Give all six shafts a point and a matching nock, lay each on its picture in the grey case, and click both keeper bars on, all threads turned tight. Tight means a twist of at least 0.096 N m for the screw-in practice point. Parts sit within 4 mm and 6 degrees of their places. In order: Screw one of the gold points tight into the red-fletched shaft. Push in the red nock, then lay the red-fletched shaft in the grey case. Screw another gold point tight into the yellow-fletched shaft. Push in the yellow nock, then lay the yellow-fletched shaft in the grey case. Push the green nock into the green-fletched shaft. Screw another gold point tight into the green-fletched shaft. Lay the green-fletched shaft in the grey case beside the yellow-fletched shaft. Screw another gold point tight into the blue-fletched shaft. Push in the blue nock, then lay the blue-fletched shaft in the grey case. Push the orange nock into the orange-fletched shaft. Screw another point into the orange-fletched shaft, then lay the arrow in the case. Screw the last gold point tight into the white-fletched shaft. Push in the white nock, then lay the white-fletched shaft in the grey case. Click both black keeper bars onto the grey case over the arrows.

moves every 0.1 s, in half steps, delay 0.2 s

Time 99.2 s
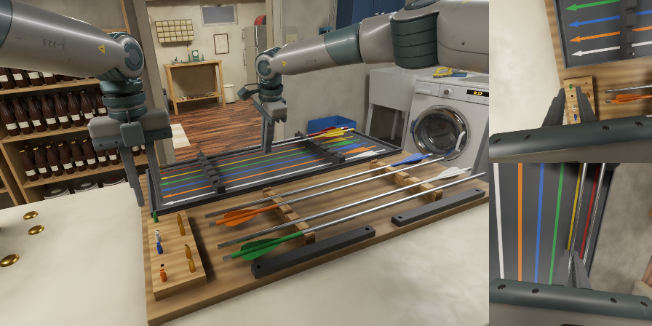C525 R513581454492597522467476591008e579502380 L449569370500600500594500534024e427483289

hold
hold
hold
L500500500
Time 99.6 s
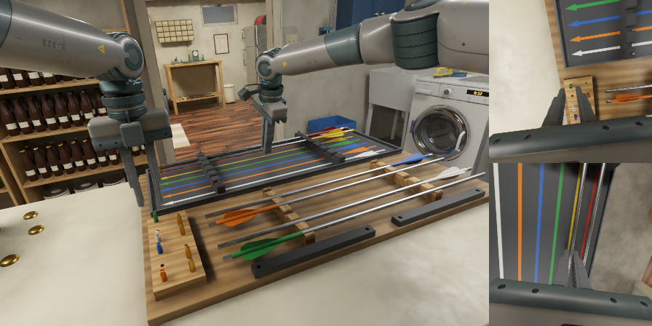C525 R513581454492597522467476591008e579502380 L449569369500600500594500534024e427483289

hold
hold
L500498498
hold
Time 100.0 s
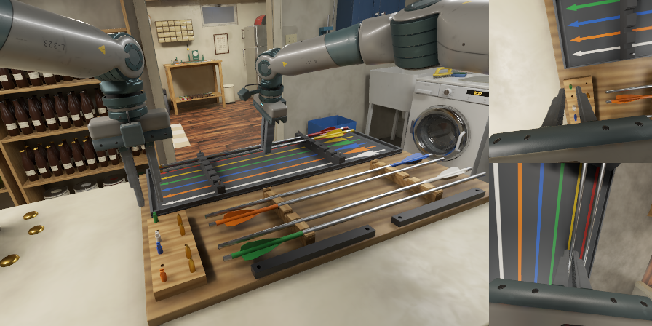C525 R513581454492597522467476591008e579502380 L449570370500600500594500534024e427483289

hold
R501498496500500500500
hold
hold
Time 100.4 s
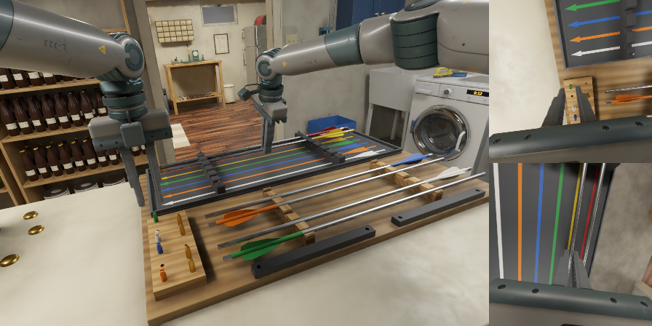C525 R513581454492597522467476591008e579502380 L449570370500600500594500534024e427483289

hold
hold
hold
hold
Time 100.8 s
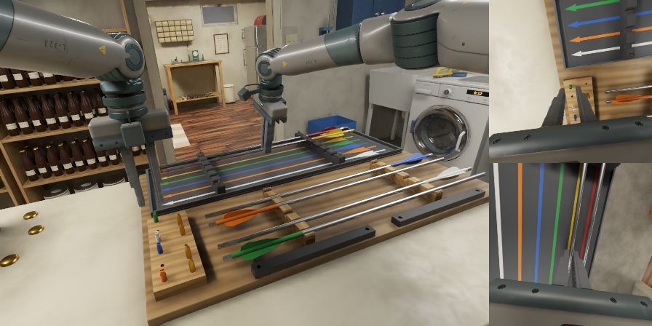C525 R513581454492597522467477591008e580502380 L449570370500600500594500534024e427483289

hold
R501498496500500500510
hold
hold
